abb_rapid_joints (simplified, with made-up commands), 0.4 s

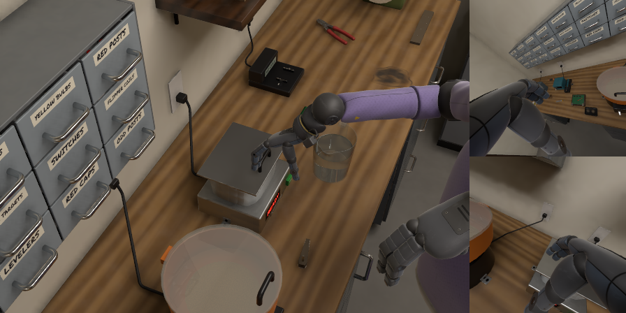R joints -33 41 33 109 -137 57 -136, 317 -554 249, 19 29 -94, 70 -71 -7, 83, tips 17 -11 104, 26 92 106, 7 92 106. L joints 133 13 -87 105 97 -93 93, 350 -12 674, 0 0 -100, -100 0 0, 83, tips 17 11 104, 26 -92 107, 7 -92 107. Torso joints 682. Camera 688 287 1288, -21 -65 -73, -95 32 -2
T_ROB_R: MoveAbsJ [-32.6,41.5,33.3,109.4,-136.8,57.1,-135.6], v10, fine, tool0;
T_ROB_R: g_MoveTo 82.6;
T_ROB_R: Set_thumb [16.7,-10.9,104.2];
T_ROB_R: Set_index [26.3,92.0,106.4];
T_ROB_R: Set_middle [7.2,92.0,106.4];
T_ROB_L: MoveAbsJ [132.7,12.7,-86.8,105.0,96.5,-92.9,92.6], v10, fine, tool0;
T_ROB_L: g_MoveTo 82.6;
T_ROB_L: Set_thumb [16.7,10.8,104.2];
T_ROB_L: Set_index [26.3,-91.7,106.6];
T_ROB_L: Set_middle [7.2,-91.7,106.6];
Set_torso [682.1];

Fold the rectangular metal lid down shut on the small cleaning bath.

T_ROB_R: MoveAbsJ [-36.3,43.2,41.1,118.3,-132.7,65.5,-132.8], v150, fine, tool0;
T_ROB_R: Set_thumb [16.7,-10.8,104.2];
T_ROB_R: Set_index [26.3,91.7,106.6];
T_ROB_R: Set_middle [7.2,91.7,106.6];
T_ROB_L: MoveAbsJ [132.7,12.6,-86.8,104.8,96.5,-93.0,92.5], v10, fine, tool0;
